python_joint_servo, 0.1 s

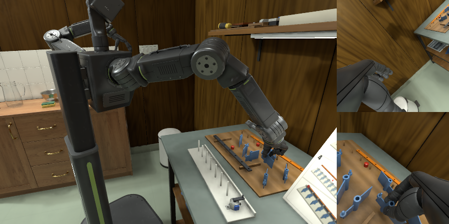R joints -54 119 -13 75 44 28 92, 463 -558 867, 3 26 -97, 99 -13 0, 6, tips 12 27 105, 19 43 106, 5 47 105, -8 34 53, -18 33 48. L joints 55 129 -25 125 137 -69 -12, 292 359 1231, 0 0 -100, -90 43 0, 81, tips 13 10 103, 18 -89 104, 3 -90 105, -11 -90 102, -24 -88 86. Torso joints 730. Camera -208 -868 1310, 52 77 -36, 82 -58 -4
right.servo_j([-0.943, 2.079, -0.222, 1.303, 0.772, 0.482, 1.600])
right.gripper.move(0.006)
right.move_thumb(0.012, 0.027, 0.105)
right.move_index(0.019, 0.043, 0.106)
right.move_middle(0.005, 0.047, 0.105)
right.move_ring(-0.008, 0.034, 0.053)
right.move_little(-0.018, 0.033, 0.048)
left.servo_j([0.969, 2.247, -0.436, 2.181, 2.390, -1.198, -0.208])
left.gripper.move(0.081)
left.move_thumb(0.013, 0.010, 0.103)
left.move_index(0.018, -0.089, 0.104)
left.move_middle(0.003, -0.090, 0.105)
left.move_ring(-0.011, -0.090, 0.102)
left.move_little(-0.024, -0.088, 0.086)
torso.move(0.730)

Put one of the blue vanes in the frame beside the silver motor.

right.servo_j([-0.816, 2.128, -0.336, 1.351, 0.758, 0.501, 1.649])
right.gripper.move(0.000)
right.move_thumb(0.013, 0.030, 0.104)
right.move_index(0.020, 0.045, 0.106)
right.move_middle(0.005, 0.046, 0.105)
right.move_ring(-0.009, 0.034, 0.054)
right.move_little(-0.018, 0.034, 0.047)
left.servo_j([0.967, 2.246, -0.435, 2.180, 2.390, -1.198, -0.208])
